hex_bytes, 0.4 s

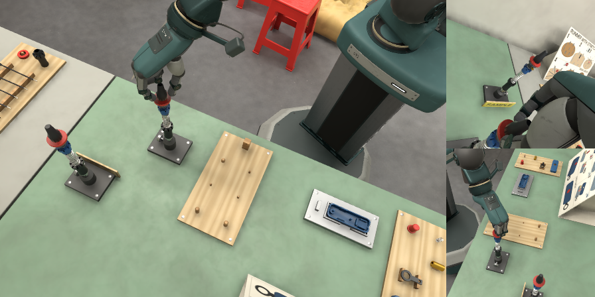R -81 496 372, 0 100 0, -92 0 -40, 11, tips 17 29 125, 15 66 125, 7 44 70. Camera 718, 6 89 46, 100 -7 0

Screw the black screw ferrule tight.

7FF800800800800800FD97708727FB8887997FB800800800
